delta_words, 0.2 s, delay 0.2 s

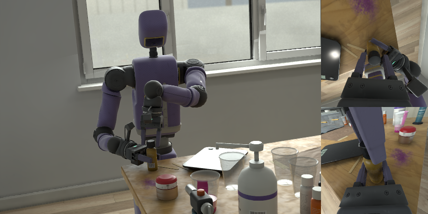R -59 460 1359, 77 12 -63, -63 0 -77, 33. L -62 404 1362, -12 99 -8, -96 -10 26, 40. Camera 504, -1 20 98, 100 7 0

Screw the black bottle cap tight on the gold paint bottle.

R down 1 tipaway 0 close 33 L left 1 tipaway 6 ccw 14 tipright 7 close 40
